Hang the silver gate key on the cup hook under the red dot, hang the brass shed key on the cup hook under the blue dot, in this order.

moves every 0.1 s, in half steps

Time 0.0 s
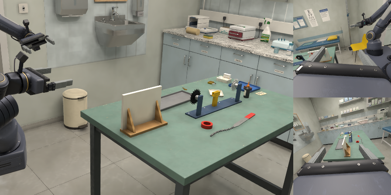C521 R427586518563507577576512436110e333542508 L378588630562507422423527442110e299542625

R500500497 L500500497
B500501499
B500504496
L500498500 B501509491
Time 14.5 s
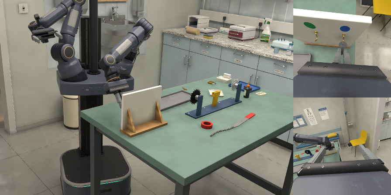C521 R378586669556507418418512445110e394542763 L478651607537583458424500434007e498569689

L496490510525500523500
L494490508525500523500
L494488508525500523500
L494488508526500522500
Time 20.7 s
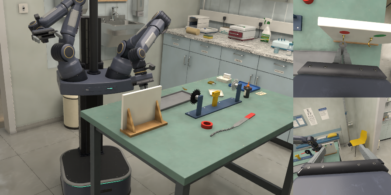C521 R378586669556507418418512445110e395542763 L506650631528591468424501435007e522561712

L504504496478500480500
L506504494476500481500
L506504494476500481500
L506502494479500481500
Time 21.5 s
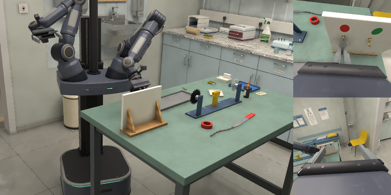C521 R378586669556507418418512445110e395542763 L509652628550564442424501435007e515559707

L503500494482500484500
L503500494485500487500
L503500497488500490500
L501500499489500491500
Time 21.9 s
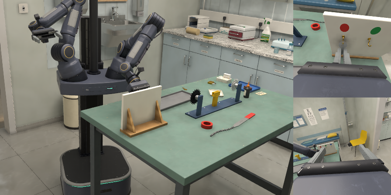C521 R378586669556507418418512445110e395542763 L510653627555554436424500435007e513563702

L500500500494500494500
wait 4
L500500503
hold
hold
L500500503500500500515
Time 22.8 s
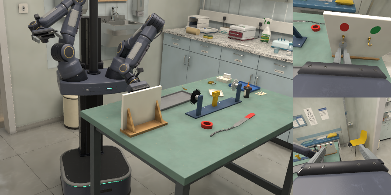C521 R378586669556507418418512445110e395542763 L510653627556551435424501435007e513564701

hold
hold
hold
hold
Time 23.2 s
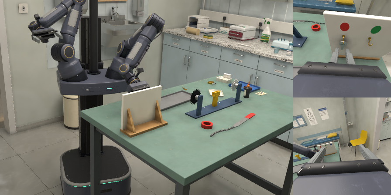C521 R378586669556507418418512445110e395542763 L510653627556551435424501435022e513564701

hold
L496496504
L490494512
L482488522
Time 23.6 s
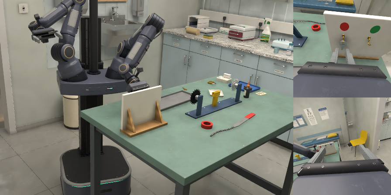C521 R378586669556507418418512445110e395542763 L509653628556551435424501435022e512563701

L472480532
L475460523494500500500
L487432504486500500500
L503408486479500498500
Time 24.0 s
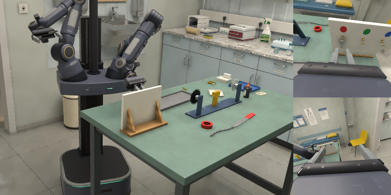C521 R378586669556507418418512445110e395542763 L505644632556548433424498435022e511558706

L510394482477500497500
L515388483476498498500
L520388486476498498500
L527388488477498497500
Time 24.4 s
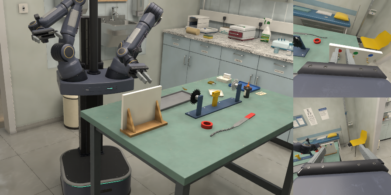C521 R378586669556507418418512445110e394542763 L508622628558535426425488435022e511550717

L534392492480496497500
L545396498482496498500
L558404503486496497500
L572414509489496494500
